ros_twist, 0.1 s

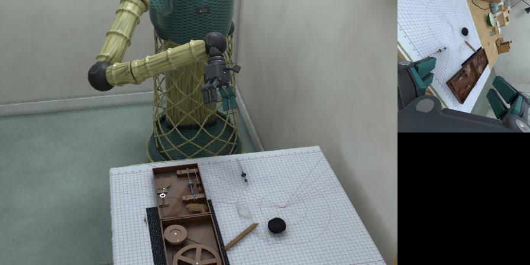R 811 -47 230, 78 -5 -63, 45 -66 61, 112. Camera 2180 -367 1211, -78 14 -62, 17 99 1

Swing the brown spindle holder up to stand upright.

twist: {linear: {x: 0.122, y: -0.202, z: -0.050}, angular: {x: -0.36, y: 0.56, z: 0.39}}
gripper: {position: 0.112}
